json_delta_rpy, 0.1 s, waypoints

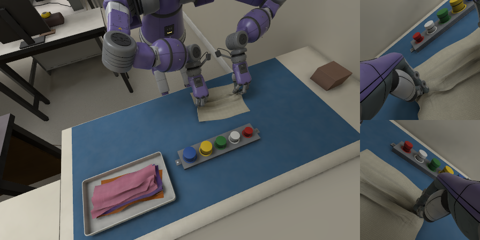R 430 4 40, 0 0 -100, 100 -7 0, 0, tips 13 49 121, 21 52 126, 4 54 124, -13 49 122. L 440 183 39, 1 0 -100, -100 7 -1, 0, tips 14 -51 120, 25 -44 124, 4 -56 123, -12 -48 122. Base. Camera 877 -220 674, -52 13 -84, 36 93 -9

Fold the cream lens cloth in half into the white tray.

{"right": {"position": {"x": -0.1, "y": -0.2, "z": -1.3}, "rotation": {"roll": 0.1, "pitch": -0.7, "yaw": 0.1}, "thumb": {"thumb_x": 4.3, "thumb_y": 11.8, "thumb_z": -5.1}, "index": {"index_x": -1.6, "index_y": -13.9, "index_z": -5.9}, "middle": {"middle_x": 0.4, "middle_y": -1.2, "middle_z": -0.9}, "ring": {"ring_x": 0.0, "ring_y": 1.5, "ring_z": 0.0}}, "left": {"position": {"x": -0.2, "y": 0.0, "z": -0.6}, "rotation": {"roll": 0.0, "pitch": -0.1, "yaw": 0.0}, "thumb": {"thumb_x": 4.0, "thumb_y": -10.3, "thumb_z": -5.0}, "index": {"index_x": -4.8, "index_y": 7.7, "index_z": -3.9}, "middle": {"middle_x": 0.2, "middle_y": 1.9, "middle_z": -0.8}, "ring": {"ring_x": -0.6, "ring_y": -0.9, "ring_z": -0.3}}, "base": {"forward": 0.0, "left": -0.2, "turn_left": 0.0}}
